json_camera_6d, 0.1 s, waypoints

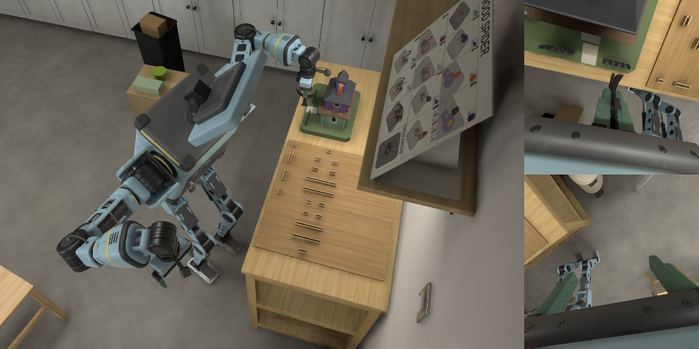R -256 283 1319, 2 56 83, -60 67 -44, 110. L 196 -362 1981, 1 57 82, -28 79 -54, 6. Base. Camera 1634, -1 -56 -83
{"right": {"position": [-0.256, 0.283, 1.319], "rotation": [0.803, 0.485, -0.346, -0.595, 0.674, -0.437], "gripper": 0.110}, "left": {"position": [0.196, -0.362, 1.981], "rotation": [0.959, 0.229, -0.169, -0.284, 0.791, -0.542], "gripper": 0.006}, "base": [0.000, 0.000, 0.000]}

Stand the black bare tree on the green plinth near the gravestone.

{"right": {"position": [-0.255, 0.283, 1.319], "rotation": [0.803, 0.490, -0.340, -0.596, 0.669, -0.444], "gripper": 0.110}, "left": {"position": [0.196, -0.420, 2.020], "rotation": [0.959, 0.233, -0.160, -0.283, 0.794, -0.538], "gripper": 0.000}, "base": [0.000, 0.000, 0.000]}
